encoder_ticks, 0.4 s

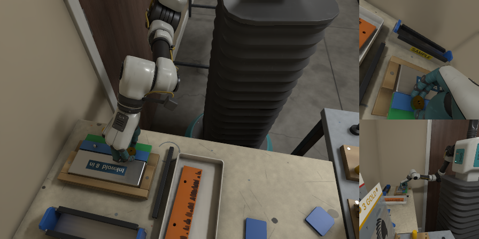R joints -3 29 105 8 -70 37, 432 -411 52, 0 1 -100, 89 -47 0, 15, tips 5 31 123, 25 58 125, 7 63 125, -10 41 60, -21 40 54. Torso joints 446. Base. Camera 707 -261 610, -57 -3 -82, -3 100 -2
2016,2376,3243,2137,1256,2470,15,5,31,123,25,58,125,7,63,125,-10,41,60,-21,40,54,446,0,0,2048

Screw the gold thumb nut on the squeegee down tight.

2022,2364,3240,2112,1242,2487,0,25,57,113,21,47,120,6,47,118,-10,42,57,-21,41,52,446,0,0,2048
